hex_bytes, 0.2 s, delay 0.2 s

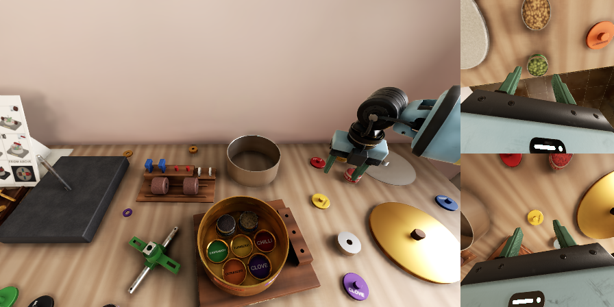R 311 420 361, 1 100 5, 93 1 -37, 62. L -789 480 48, 0 100 0, 93 0 -38, 62. Base. Head 0 44. Camera 555, 0 69 72, 100 0 0

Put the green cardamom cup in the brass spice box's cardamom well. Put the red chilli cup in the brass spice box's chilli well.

9AE8D08178027D09A8702800800800800800800707800800800800800
